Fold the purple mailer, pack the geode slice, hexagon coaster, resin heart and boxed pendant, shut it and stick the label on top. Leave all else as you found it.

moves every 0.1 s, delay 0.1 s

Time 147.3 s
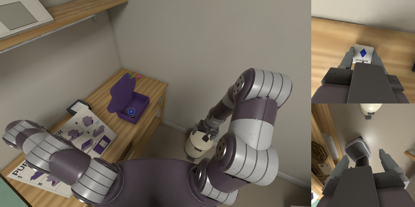C553 R568676323500600500594500466094e560554300 L312699329470594518551500586053e381605294 E500552

L511482502
L518471504
L524462506
L528455507501501499500
L529453508501502499500
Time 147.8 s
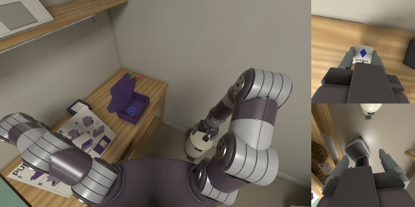C553 R568676323500600500594500466094e560554300 L319688331469593518551500586053e385592295 E500552

L529453508
L529453508500501499500
L530452508
L531453507500502499500
L534457506500503499500
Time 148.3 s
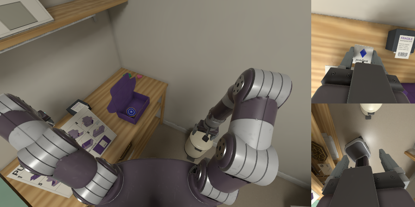C553 R568676323500600500594500466094e560554300 L334662335470593520552499585053e399568293 E500552

L539462504500504498500
L544467501500505498500
L548471499499506498500
L550472498498507497500
L550473498498507497500
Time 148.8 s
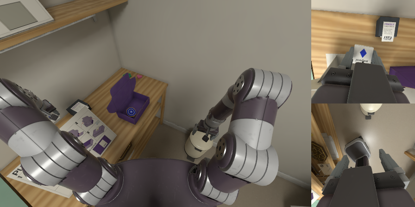C553 R568676323500600500594500466094e560554300 L356643337472593522559498581053e417551288 E500552

L550474498499507497500
L550477497499507497500
L550485497498507496500
L549496497497508496500
L549510496497509496500
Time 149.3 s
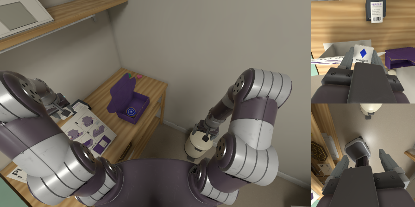C553 R568676323500600500594500466094e560554300 L383631336479595523568498573053e434541279 E500552

L549520495497510496500
L549525495496510496500e509499501
L549526495496510496500e507500505
L550527494496510496500e507502507
L550527494497510496500e507504509
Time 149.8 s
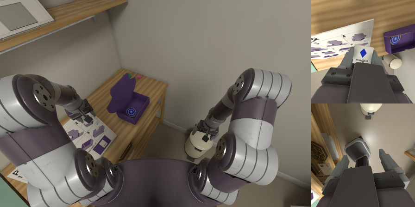C553 R568677323500600500594500466094e560554301 L409642335488597519580498560053e441541277 E500552

L547525495497509496500e507505511
L543523495497508496500e506506513
L533518496498507497500e505506511
L522511497498505498500e504504508
L511505497e502502505
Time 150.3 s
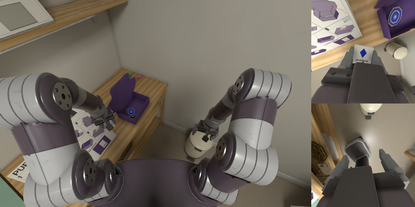C553 R568676323500600500594500466094e560554300 L432655332495599515588497547053e445543283 E500552

L503501498e500501502
Le499501501
hold
hold
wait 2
L499500499
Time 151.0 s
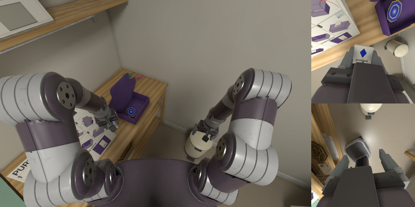C553 R568676323500600500594500466094e560554300 L435656332496599514589497545053e445543284 E500552

hold
hold
hold
B501499502
B503497508
B506495517
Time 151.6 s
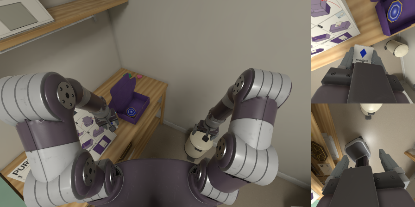C553 R568676323500600500594500466094e560554300 L435656332496599514589497545053e445544285 E500552

B510492526
B513489534
B516487543
B519484550
B522482557
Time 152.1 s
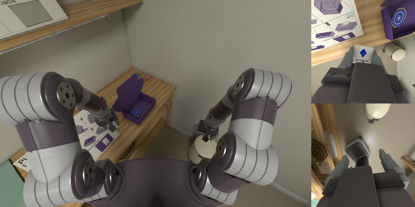C553 R568676323500600500594500466094e560554298 L435656332496599514589497545053e445544285 E500552

B524481563
B527479569
B529478573
B530477576
B530477579
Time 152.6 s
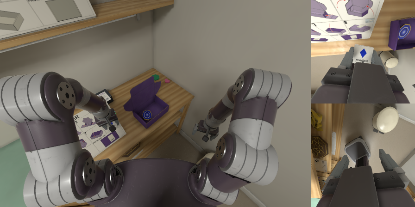C553 R568676323500600500594500466094e560554297 L435656332496599514589497545053e445544284 E500552

B531476581
B531476581
B531476580
B531476579
B530477576
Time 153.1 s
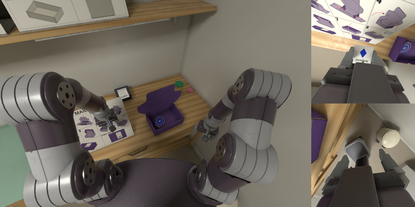C553 R568676323500600500594500466094e560554297 L435656332496599514589497545053e445544284 E500552

B528478572
B526480568
L499499499 B524481563
B521483556
B519485549
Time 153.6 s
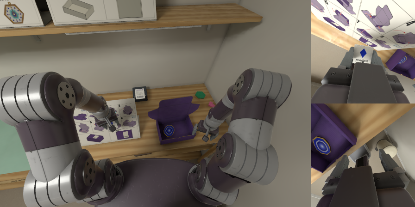C553 R568676323500600500594500466094e560554298 L435656332496599514589497545053e445544284 E500552

B516487542
B513489534
B510492525
B506495516
B502498507
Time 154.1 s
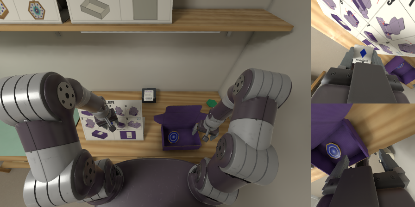C553 R568676323500600500594500466094e559554299 L435656332496599514589497545053e445543284 E500552

hold
hold
hold
hold
hold
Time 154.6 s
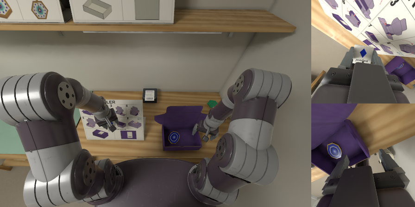C553 R568676323500600500594500466094e560554301 L435656332496599514589497545053e445544284 E500552

hold
hold
R507500501
R517502505
R529504509
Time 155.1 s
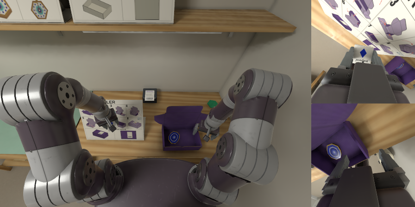C553 R570677324500600500594500466094e561554301 L435656332497599514589497545053e446544284 E500552

R540505513501500499500
R547506515
R549507516501500499500
R548506520502501498500
R544506524503502497500
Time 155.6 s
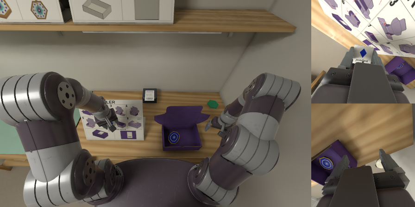C553 R593680332500600502594501466094e573561304 L435656332497599514589497545053e445544284 E500552

R535506533505503496500
R526506542508505496500
R519506548509506495500
R516505552510507494500
R514505554512507494500
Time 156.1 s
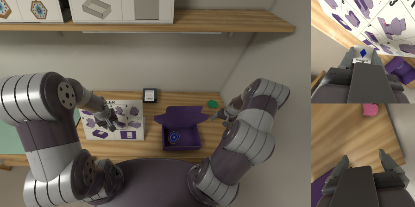C553 R609684354507599512591499458094e581571311 L435656332496599514589497545053e445544284 E500552

R514505555512507495500
R514505555512507494500
R514505555512507493500
R513504555513508492500
R512504554513509491500
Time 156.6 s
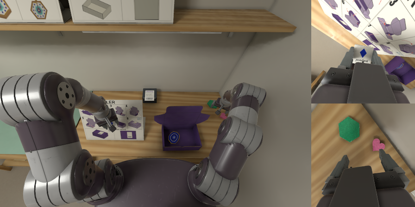C553 R618688384520593530584499446094e581585321 L435656332496599514589497545053e445543284 E500552

R511504552513510491500
R510503547512509491500
R507501536510506493500
R505500523507504495500
R502499511504502497500
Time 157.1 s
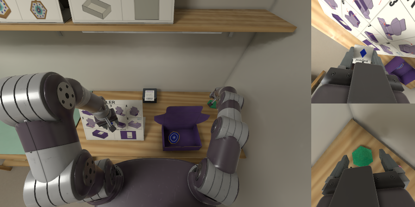C553 R623690407537583542575500433094e577604329 L435656332496599514589497545053e445543283 E500552

hold
R499497501501500499500
R499498500
hold
R499500499
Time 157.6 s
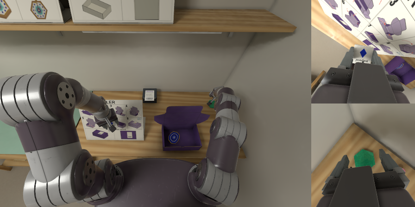C553 R624690409540581543574500432094e576608330 L435656332496599514589497545053e445543284 E500552

R498505499
R497511499
R496518499
R496523498
R497523498
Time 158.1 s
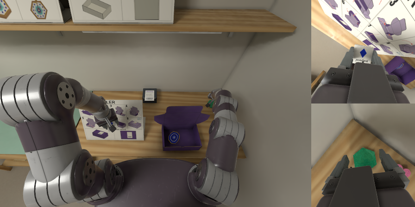C553 R623697409540581543574500432094e576612330 L435656332496599514589497545053e445543284 E500552

R498519499
R499514499
R499508499
R499504498
hold
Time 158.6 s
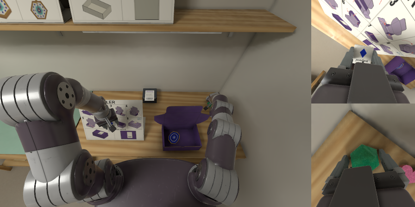C553 R623704410540581544574501432094e576621331 L435656332496599514589497545053e445543284 E500552

hold
R500503499499500500460
R500503499499500500460
R500503498499500500460
R500503498499500500490
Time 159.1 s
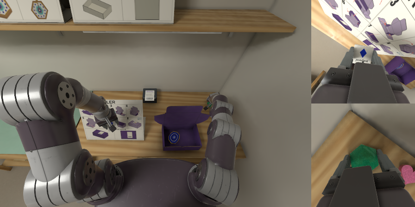C553 R623704410539581544574501433082e576621331 L435656332496599514589497545053e445544284 E500552

R500502498499500500490
R500496499500500500490
R500489499
R500482499
R499481498
R499487498
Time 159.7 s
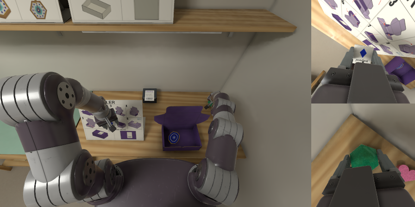C553 R622700409539581544574501433082e576617330 L435656332496599514589497545053e445543283 E500552

hold
hold
hold
R496497493502494505500
R493494485503489508500
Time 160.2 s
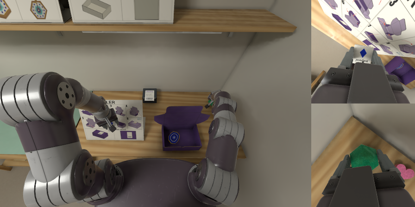C553 R622698409538581545575502434082e576614330 L435656332496599514589497545053e445543283 E500552

R495487472502490504500
R495484460500493500500
R494483453498494497500e505456485 Le500500500
R494483450497494495500e502460483 Le500501499
R493484449496495494500e500464481
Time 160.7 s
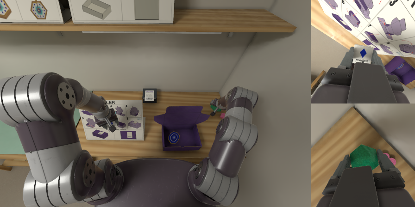C553 R619692390528581551584504447082e581593324 L435656332496599514589497545053e445544284 E500552

R494484449495495494500
R494484449495495494500
R494485448496495494500
R491486449496495495500
R487488450495495495500
